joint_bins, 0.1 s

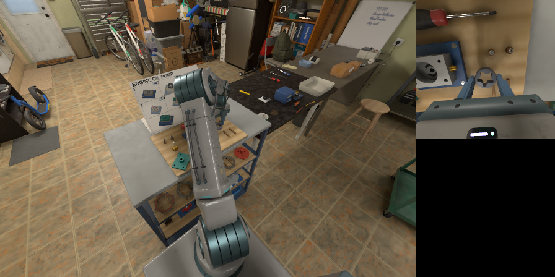R joints 19 44 -32 83 25 59 -55, 513 -375 58, 0 -1 -100, -3 -100 1, 49. Torso joints 529. Base. Camera -12 100 643, 56 -43 -70, -61 -79 0

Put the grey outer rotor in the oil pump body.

121 122 127 133 126 129 136 82 128 128 128 128
